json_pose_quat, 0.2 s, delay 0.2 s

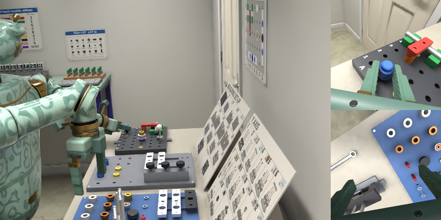R 447 -239 167, -1 0 -100, 17 99 0, 110. L 334 585 31, 59 69 -42, 76 -65 0, 24. Base. Camera 785 -1147 599, -15 95 -27, 99 14 -6
{"right": {"position": [0.447, -0.239, 0.167], "rotation": [0.003, -0.086, -0.996, -0.001], "gripper": 0.110}, "left": {"position": [0.334, 0.585, 0.031], "rotation": [0.228, -0.765, -0.353, -0.488], "gripper": 0.024}, "base": [0.000, 0.000, 0.000]}

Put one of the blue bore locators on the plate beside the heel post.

{"left": {"position": [0.333, 0.585, 0.019], "rotation": [0.228, -0.766, -0.354, -0.486], "gripper": 0.000}}
